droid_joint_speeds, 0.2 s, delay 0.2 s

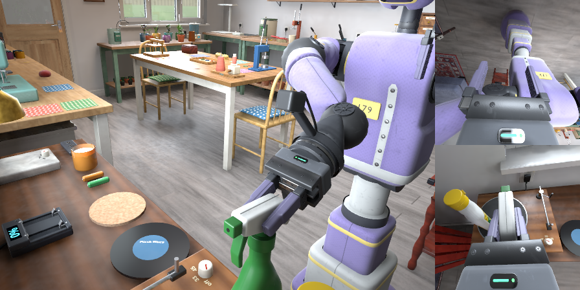R joints 103 -13 -119 52 -135 53 -86, 563 88 297, 91 2 -41, 3 -100 1, 24. L joints 153 52 -100 122 -39 102 -108, 208 140 428, 0 0 -100, 0 -100 0, 68. Torso joints 417. Camera 796 277 518, -60 -69 -41, -76 65 3

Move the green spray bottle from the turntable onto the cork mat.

[0.36, 0.24, 0.17, 0.27, 0.26, 0.10, -0.24, 1.00, 0.00, -0.01, 0.00, 0.00, 0.00, 0.00, 0.00, 0.00, 0.000]
